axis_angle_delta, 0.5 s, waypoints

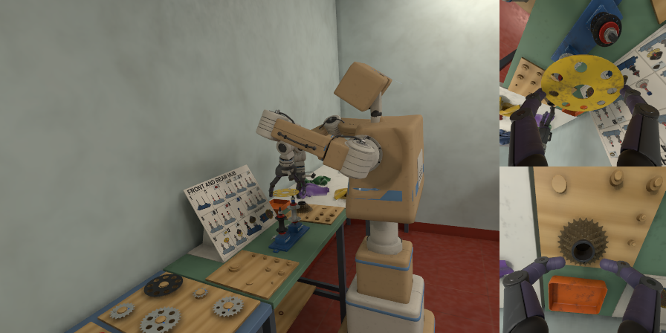R 483 -330 883, 0 1 -100, -8 100 1, 48, tips 0 -33 130, 0 32 130. L 412 -4 1020, 24 -24 -94, 71 70 0, 115, tips 0 66 147, 0 -66 147. Base. Camera -198 1174 1426, 54 -81 -20, -84 -53 -11

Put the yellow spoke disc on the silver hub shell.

right position: 0.0 0.0 0.0; rotation: -0.98 0.15 0.13 0.1; gripper: 4.8; thumb: 0.0 0.1 0.1; index: 0.0 0.0 0.0
left position: -1.1 -5.4 -4.9; rotation: -0.55 -0.53 0.65 0.7; gripper: 10.0; thumb: 0.0 -0.6 0.1; index: 0.0 1.0 0.2
